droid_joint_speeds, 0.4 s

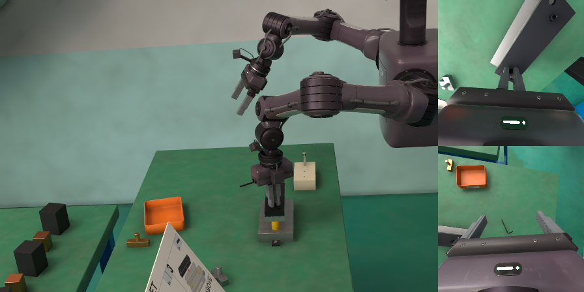R joints 100 52 -81 110 -84 -16 -47, 571 -200 285, 56 3 -83, 20 -97 10, 110. L joints 112 33 -123 108 -65 12 -80, 457 149 110, 0 0 -100, -88 -48 0, 9. Torso joints 769. Base. Camera 363 1847 1053, 13 -91 -41, -99 -10 -9

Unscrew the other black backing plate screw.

[0.00, 0.00, 0.00, 0.00, 0.00, 0.00, 0.00, 0.00, -0.20, 0.09, 0.25, -0.03, -0.20, -0.11, 2.01, 1.00, 0.002, 0.000, 0.000, 0.000]
